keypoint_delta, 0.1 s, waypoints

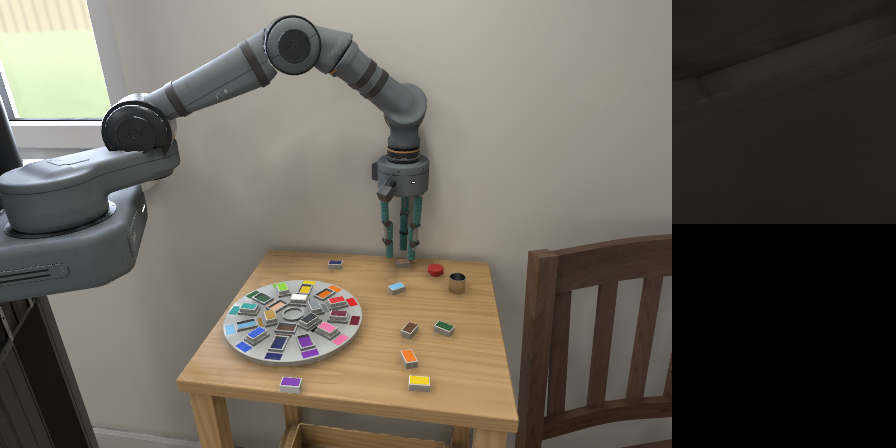R 119 459 888, -1 100 2, 97 0 24, 36. Base. Camera 500, -2 41 91, 100 4 0

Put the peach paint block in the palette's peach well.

R499502500501501500501500499 B500500500
